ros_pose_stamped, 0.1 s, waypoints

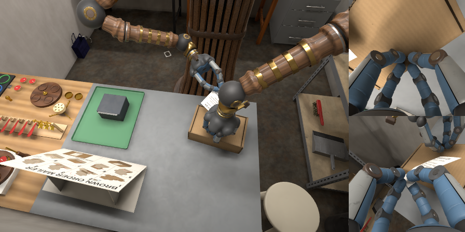R 488 29 167, 70 67 -24, 1 -35 -94, 14, tips 0 -18 177, 13 0 174, -3 15 178, -13 -2 178. L 684 47 99, 0 -1 -100, 9 100 -1, 14, tips 0 17 179, 17 0 180, 1 -16 179, -16 -1 179. Base. Camera 1058 -45 862, -49 -12 -86, -18 98 -4
right_pose: {position: {x: 0.4883, y: 0.0290, z: 0.1668}, orientation: {x: -0.759, y: 0.211, z: -0.317, w: 0.529}}
right_gripper: {position: 0.0139}
right_thumb: {thumb_x: 0.0000, thumb_y: -0.0180, thumb_z: 0.1767}
right_index: {index_x: 0.0131, index_y: -0.0003, index_z: 0.1745}
right_middle: {middle_x: -0.0027, middle_y: 0.0155, middle_z: 0.1776}
right_ring: {ring_x: -0.0129, ring_y: -0.0018, ring_z: 0.1781}
left_pose: {position: {x: 0.6836, y: 0.0469, z: 0.0989}, orientation: {x: 0.044, y: 0.999, z: -0.003, w: 0.002}}
left_gripper: {position: 0.0135}
left_thumb: {thumb_x: 0.0000, thumb_y: 0.0168, thumb_z: 0.1792}
left_index: {index_x: 0.0171, index_y: -0.0003, index_z: 0.1797}
left_middle: {middle_x: 0.0010, middle_y: -0.0163, middle_z: 0.1793}
left_ring: {ring_x: -0.0161, ring_y: -0.0011, ring_z: 0.1790}
base: {forward: 0.0000, left: 0.0000, turn_left: 0.000}

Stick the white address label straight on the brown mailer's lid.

right_pose: {position: {x: 0.4900, y: 0.0301, z: 0.1652}, orientation: {x: -0.759, y: 0.211, z: -0.316, w: 0.528}}
right_gripper: {position: 0.0115}
right_thumb: {thumb_x: 0.0000, thumb_y: -0.0188, thumb_z: 0.1767}
right_index: {index_x: 0.0129, index_y: 0.0004, index_z: 0.1744}
right_middle: {middle_x: 0.0026, middle_y: 0.0125, middle_z: 0.1774}
right_ring: {ring_x: -0.0119, ring_y: 0.0002, ring_z: 0.1781}
left_pose: {position: {x: 0.6840, y: 0.0513, z: 0.0875}, orientation: {x: 0.042, y: 0.999, z: -0.003, w: 0.001}}
left_gripper: {position: 0.0236}
left_thumb: {thumb_x: 0.0000, thumb_y: 0.0228, thumb_z: 0.1820}
left_index: {index_x: 0.0154, index_y: 0.0009, index_z: 0.1787}
left_middle: {middle_x: -0.0055, middle_y: -0.0222, middle_z: 0.1823}
left_ring: {ring_x: -0.0193, ring_y: 0.0011, ring_z: 0.1809}
base: {forward: -0.0003, left: -0.0001, turn_left: -0.001}
